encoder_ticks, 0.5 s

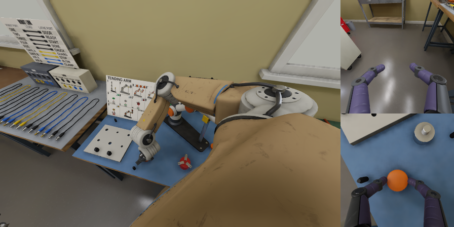R joints 76 13 -125 103 -55 -42 -89, 349 -167 15, 34 -2 -94, -6 -100 0, 45, tips 0 -30 146, 0 31 147. L joints 67 33 -101 83 -60 -76 -95, 520 400 113, 65 56 -52, 64 -76 -2, 56, tips 0 36 146, 0 -36 146. Torso joints 545. Base. Head -49 47. Camera 72 -59 662, 45 -52 -73, -75 -66 0
2916,2201,626,3217,1419,1570,1033,45,0,-30,146,0,31,147,2810,2424,896,2997,1367,1185,966,56,0,36,146,0,-36,146,545,0,0,2048,1491,2582

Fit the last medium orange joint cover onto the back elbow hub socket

2932,2221,633,3246,1421,1574,1033,27,0,-5,137,0,-6,132,2810,2424,897,2997,1367,1185,966,56,0,36,146,0,-37,147,545,0,0,2048,1492,2582
